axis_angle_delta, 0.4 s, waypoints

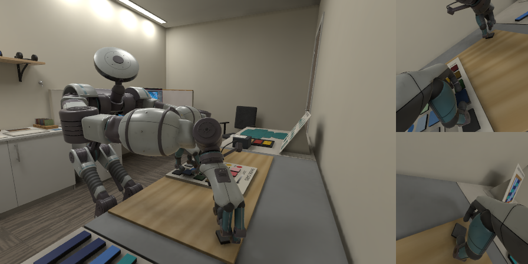R 1058 -320 31, 0 0 -100, 73 -68 0, 26, tips 24 25 134, 25 91 135, 9 54 92. L 771 -88 36, 0 0 -100, -99 -13 0, 19, tips 25 -30 134, 26 -84 136, 9 -55 79. Base. Camera 1230 -721 368, -54 82 -19, 83 55 3

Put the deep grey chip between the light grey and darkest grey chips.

right position: 0.1 0.0 -1.5; rotation: -0.48 -0.67 0.57 0.2; gripper: 2.7; thumb: 0.0 0.0 0.0; index: 0.0 0.0 0.0; middle: 0.0 0.0 0.0
left position: 0.1 0.2 -1.1; gripper: 0.4; thumb: 0.0 -0.3 -0.2; index: 0.1 0.6 -0.2; middle: 0.0 0.0 0.0
base: 0.0 0.0 0.0
